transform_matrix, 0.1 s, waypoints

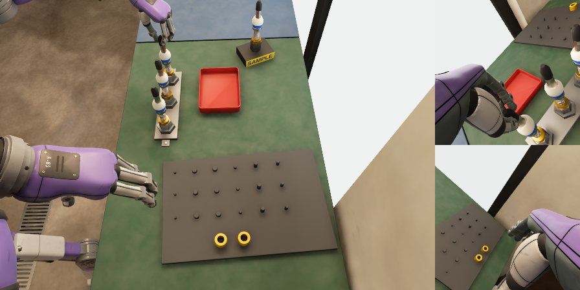R 417 -46 381, 0 0 -100, 100 0 0, 96, tips 15 -12 123, 21 106 124, 4 106 125, -13 107 122. L 505 499 188, 0 0 -100, -85 53 0, 10, tips 16 -35 125, 24 -60 125, 6 -59 126, -10 -43 55. Base. Camera 558 -250 806, 6 51 -86, 98 -18 -4
right matrix: 0.000 1.000 0.002 0.417 1.000 0.000 0.001 -0.046 0.001 0.002 -1.000 0.381; gripper: 0.096; thumb: 0.015 -0.012 0.123; index: 0.021 0.106 0.124; middle: 0.004 0.106 0.125; ring: -0.013 0.107 0.122
left matrix: -0.534 -0.846 0.002 0.505 -0.846 0.534 -0.002 0.499 0.000 -0.003 -1.000 0.188; gripper: 0.010; thumb: 0.016 -0.035 0.125; index: 0.024 -0.060 0.125; middle: 0.006 -0.059 0.126; ring: -0.010 -0.043 0.055
base: 0.000 0.000 0.000

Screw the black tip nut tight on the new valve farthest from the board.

right matrix: 0.000 1.000 0.000 0.418 1.000 0.000 0.000 -0.046 0.000 0.000 -1.000 0.382
left matrix: -0.431 -0.902 0.002 0.505 -0.902 0.431 -0.001 0.498 0.000 -0.002 -1.000 0.189; gripper: 0.008; ring: -0.010 -0.043 0.056
